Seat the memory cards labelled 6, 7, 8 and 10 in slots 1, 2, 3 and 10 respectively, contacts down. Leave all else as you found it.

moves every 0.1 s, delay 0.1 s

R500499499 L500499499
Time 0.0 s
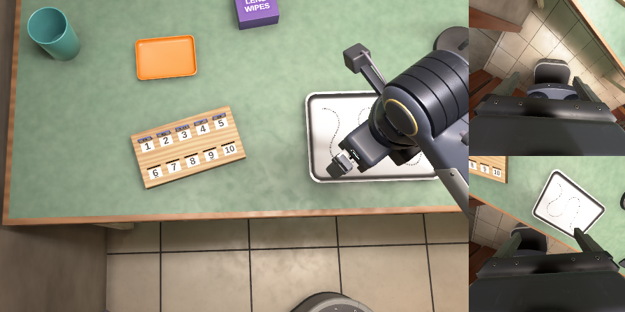C579 R547669286500600500579500562110e593625224 L484661215500600500579500561110e496621140

R500497499 L500497499
R501493499e499493500 L500493499e500493501
R501486499e500485500 L501486499e500485500
R501479499e500479501 L501479499e500479500
R500475499e499479501 L501475499e500479501
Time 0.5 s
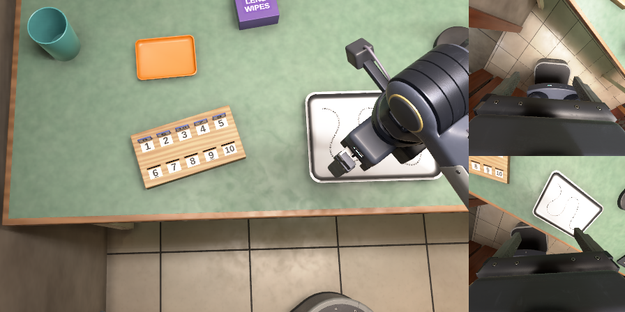C579 R547662286500600500579500562110e592619224 L484654215500600500579500562110e496616140

R500471499e498479501 L500472499e500479502
R500475499e498480501 L500475499e500480502
R500477499e499479501 L500478499e500479501
R501480499e500479500 L501480499e500479500
R501479499e500479500 L501479499e500479500
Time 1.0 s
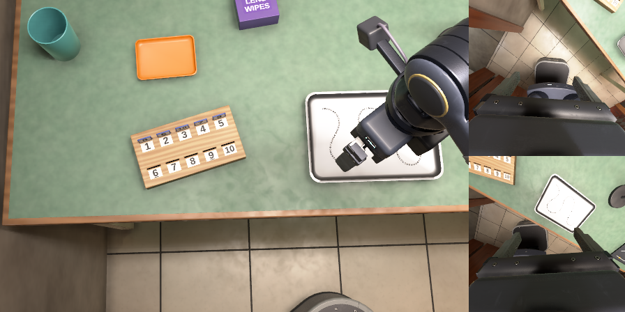C579 R547651286500600500579500562110e592608224 L484643215500600500579500562110e496604140

R500480499e499480500 L501480499e500480500
R500478499e499480501 L500478499e500479501
R500479499e500480501 L500479499e500479501
R501477499e500479501 L500478499e500479501
R501478499e499479500 L501478499e499479501
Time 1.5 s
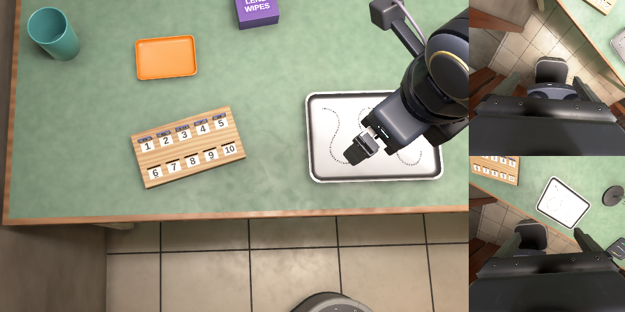C579 R547639286500600500579500562110e592597224 L484631215500600500579500561110e496593140

R500482499e500479500 L500482499e499479500
R500489499e501482500 L500488499e499482499
hold
R501498499
hold
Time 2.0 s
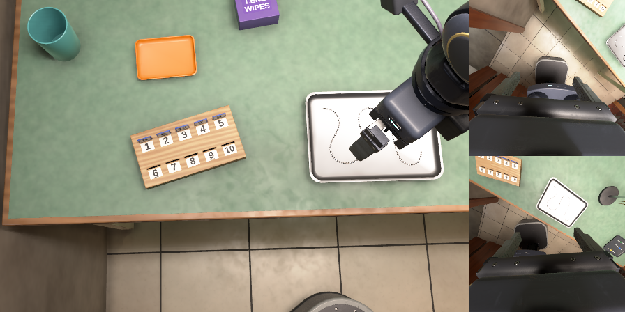C579 R547634286500600500579500562110e593589224 L484626215500600500579500562110e496586140

hold
hold
R493501500501497502493
R485503502502493505480
R477507504502489508500
R472510506503486510467
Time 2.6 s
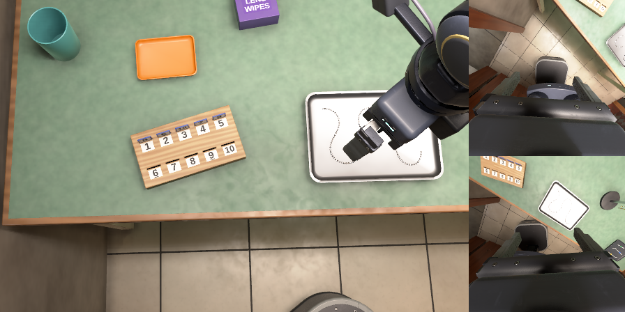C579 R541636287493600501572504569110e592590225 L484626215500600500579500562110e496586140

R469513507504485511500
R468515507504485511465
R467517506504484511500
R468519507504484511481
R468520507503485511500
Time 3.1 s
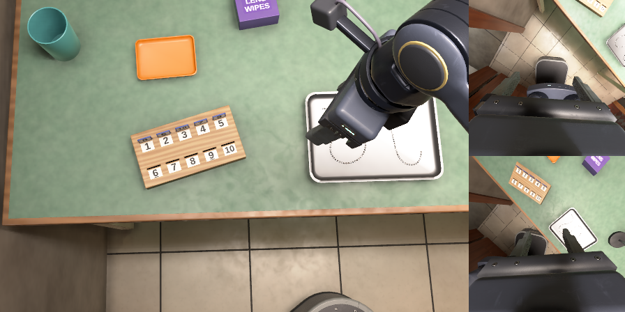C579 R525644291475597503551510586057e589593229 L484626215500600500579500562110e496586140

R468522507503485512487
R468524507504485512500
R469526506504485511486
R468529506504485511500
R468530507503485511492
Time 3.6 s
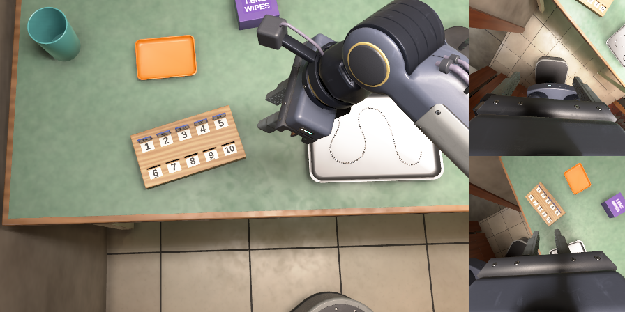C579 R508658295456590498522513597024e585600238 L484626215500600500579500562110e496586140

R469532507503485511500
R469534507504485511500
R468536507504484512500
R468538507503484512500
R468541507503485511500
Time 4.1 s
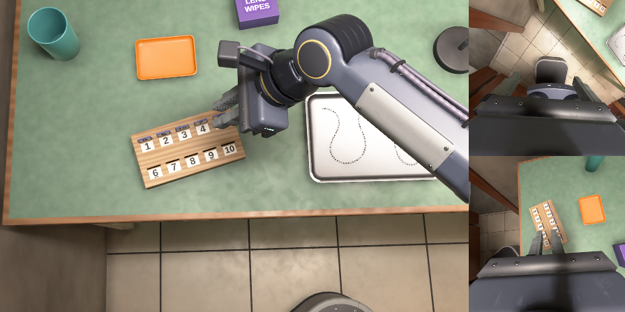C579 R488679299439578486487507599016e578616253 L484626215500600500579500562110e496586140

R470540506504486511500
R475534505503488509500
R483524503502492506500
R491513501501496504500
hold
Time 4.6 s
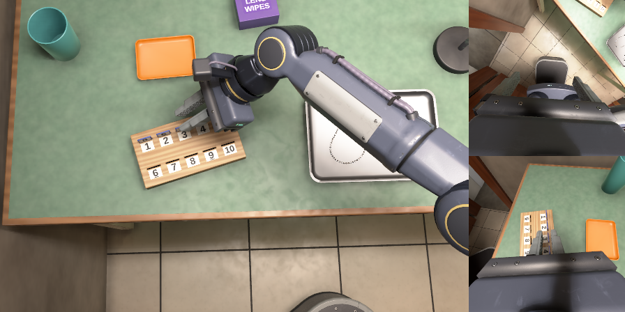C579 R476695302432570477468501595016e570636261 L484626215500600500579500562110e496586140

hold
hold
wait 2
R500498498
hold
hold
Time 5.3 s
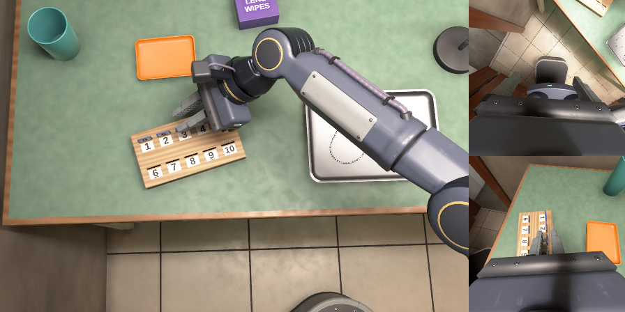C579 R476695302432569477468500595016e570636261 L484626215500600500579500562110e496586140

hold
R500506498
R499513497
R499516497
R500514498501500500500
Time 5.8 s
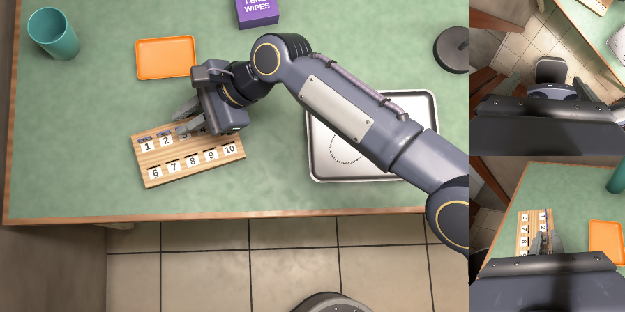C579 R476700301432569477468501595016e570638261 L484626215500600500579500562110e496586140

R500511498
R500508498
R501504499
hold
hold
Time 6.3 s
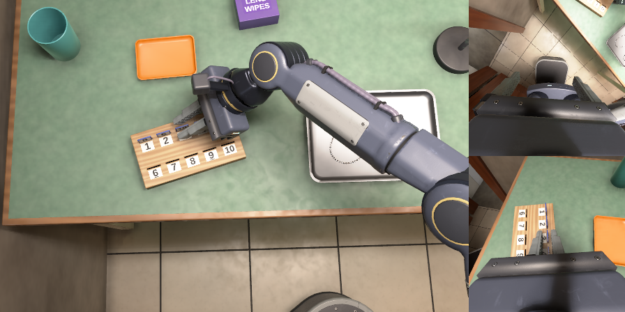C579 R476703301432569477468500595016e570639262 L484626215500600500579500562110e496586140

R500499499500500500484
hold
hold
hold
hold
hold
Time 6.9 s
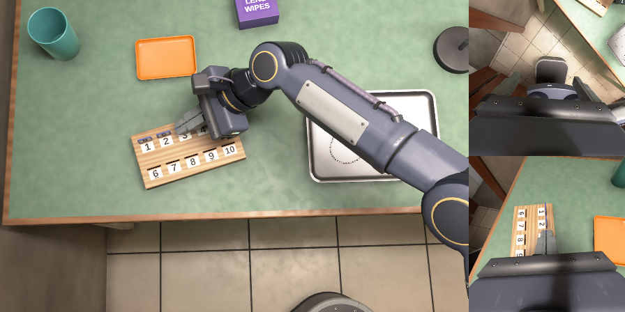C579 R476704301432570477468500595001e570639262 L484626215500600500579500562110e496586140

hold
R500495499
R500490499
R501485499
R501482499
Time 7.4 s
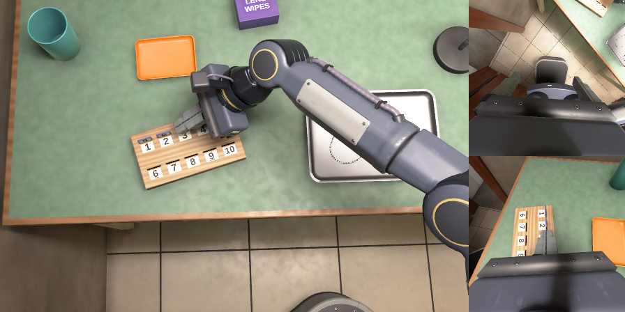C579 R476700301432569477468500595001e570638262 L484626215500600500579500562110e496586140

R502481498
R505482497
R514487495
R523492492
R529496490
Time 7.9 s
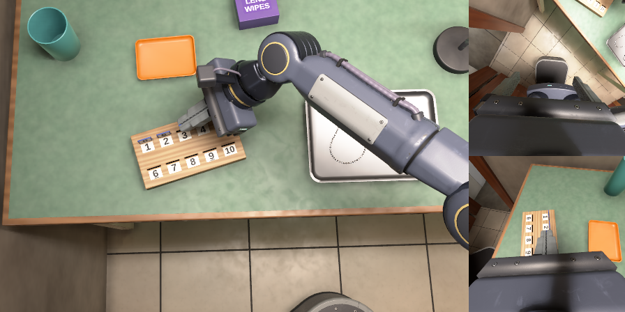C579 R482693299432570478469500595001e576630260 L484626215500600500579500562110e496586140

R530498489500500500500e524480496
R529501490
R526503491
R518509493
R509513496
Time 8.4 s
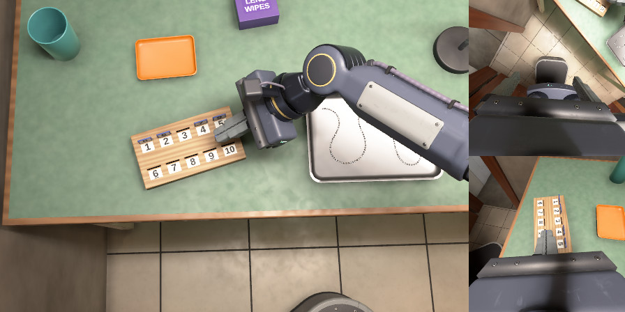C579 R495694295432569478469500595001e588622259 L484626215500600500579500562110e496587140

R503514498
R501510499
hold
hold
R500499499
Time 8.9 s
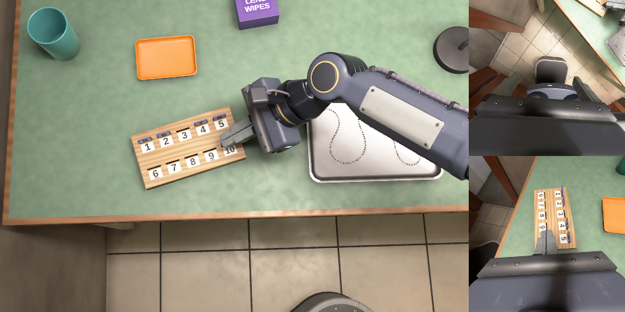C579 R496699295432569477469500595001e588624260 L484626215500600500579500562110e496587140

hold
hold
hold
hold
hold
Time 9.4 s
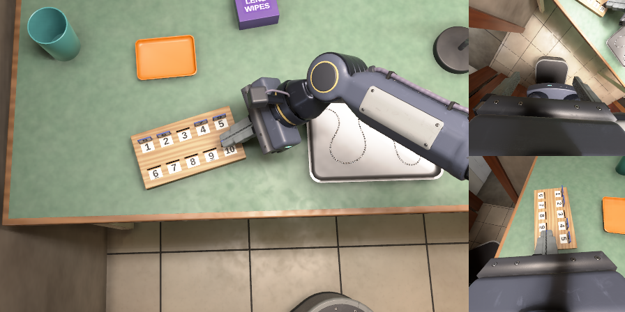C579 R496699295432570477469500595001e588624260 L484626215500600500579500562110e496587140

hold
R501500499
R501501498
R501502498
R500503499
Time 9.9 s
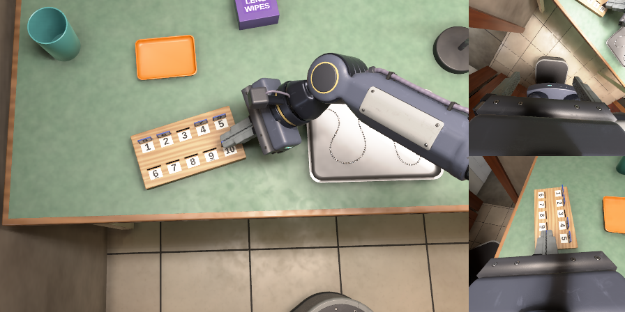C579 R496700294432570478469500595001e588624260 L484626215500600500579500562110e496587140

R500505499
R501507499
R501507499
R500505499
R500502499
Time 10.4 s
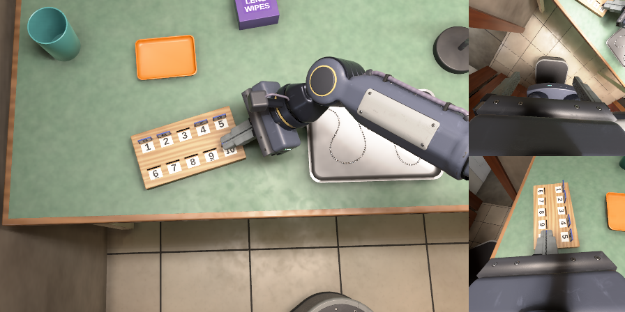C579 R496703294432570477469500595001e588626261 L484626215500600500579500562110e496587140

hold
hold
R500499499500500500515
hold
hold
hold
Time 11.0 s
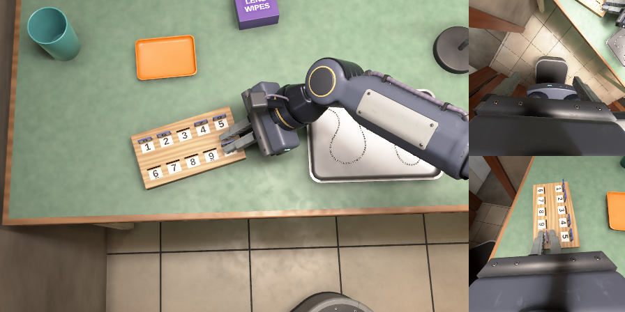C579 R496704294432569477469500595016e588626261 L484626215500600500579500562110e496587140

R501497499
R501493499
R499488499
R497485499
R490487500
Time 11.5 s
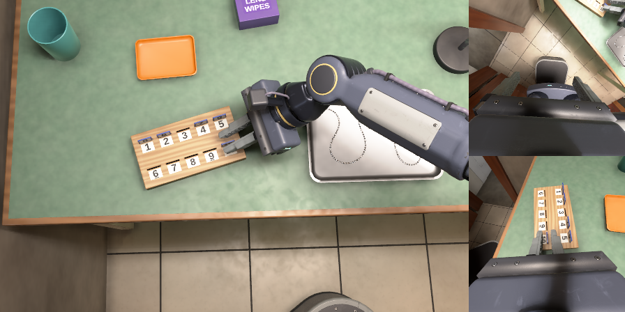C579 R496699294432569477469500595016e588624260 L484626215500600500579500562110e496587140

R479492501
R468496500
R462498501
R459499501
R459499501
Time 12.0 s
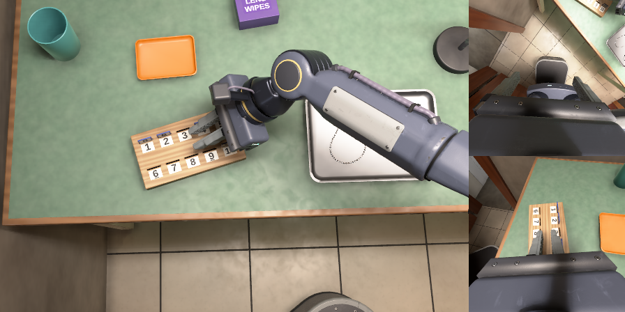C579 R479697295432570477468500595016e575630260 L484626215500600500579500562110e496587140

R461500501
R465502501
R472503501
R481502501500501500500
R490500500
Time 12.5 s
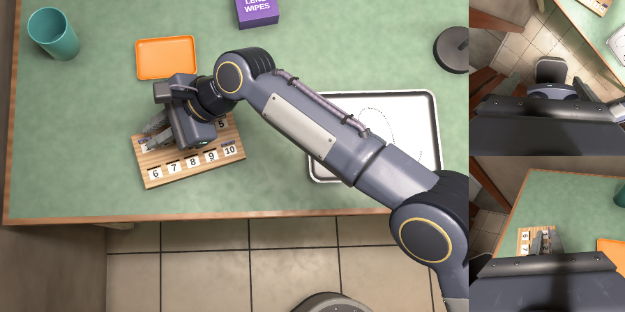C579 R461699296432570477469501595016e559643257 L484626215500600500579500562110e496587140

hold
hold
hold
hold
R499505499
R497511498
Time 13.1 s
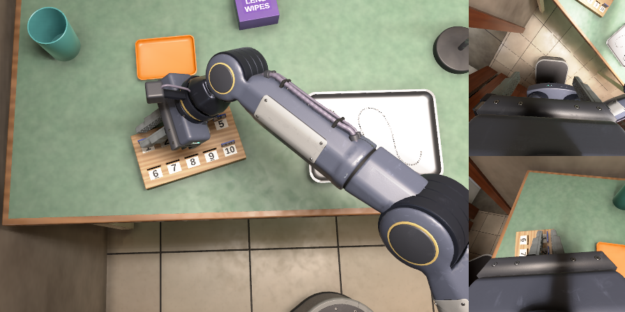C579 R460700296432570478469500595016e558644257 L484626215500600500579500562110e496587140

R498512498
R500508499
R501504499
hold
hold
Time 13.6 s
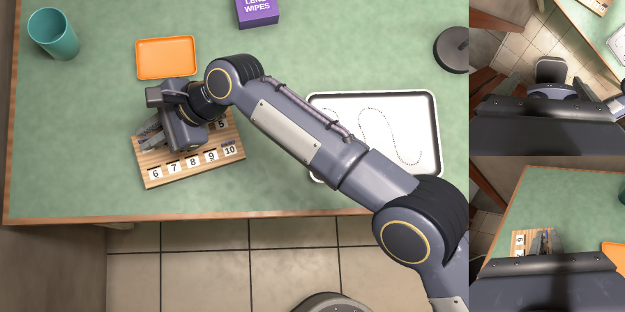C579 R460704296432570478469500595016e557646257 L484626215500600500579500562110e496587140

R500499499501500500484
hold
hold
hold
hold
hold
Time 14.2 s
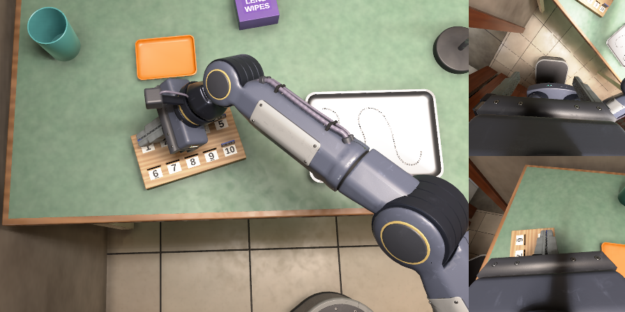C579 R460704296432570478469500595001e557646257 L484626215500600500579500562110e496587140

hold
R501499499
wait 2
R501495499
R501491499
R501486499
R501482499
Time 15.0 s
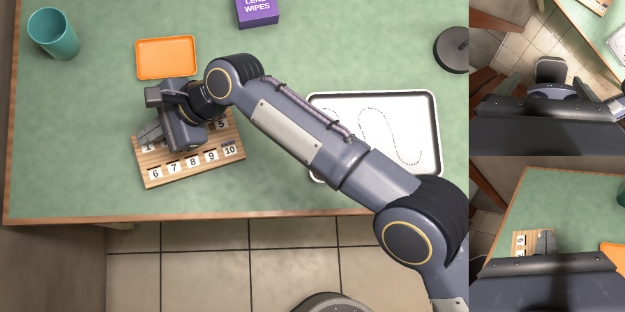C579 R460701296432570478469500595001e557644257 L484626215500600500579500562110e496587140

R503480499
R506481501
R517487504
R528493508
R533498509
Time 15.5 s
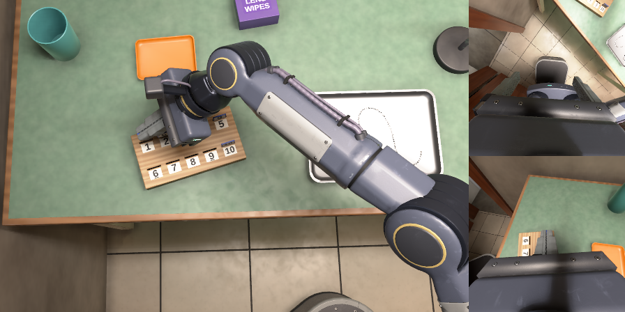C579 R465693298432570478469500595001e563637258 L484626215500600500579500562110e496587140

R531503508
R521509505
R511513502
R503513500
R501510499
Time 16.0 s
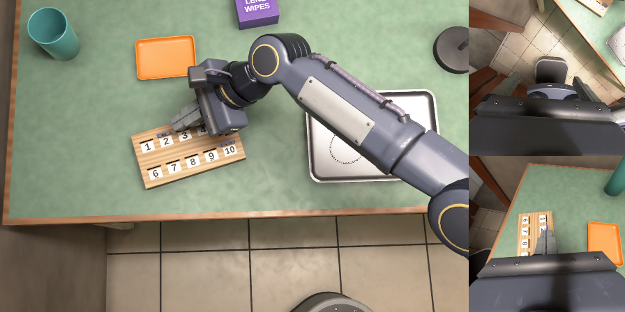C579 R476697301432570478469500595001e570636261 L484626215500600500579500562110e496587140

R501505499
R501501499
hold
hold
R500501499
R500502499
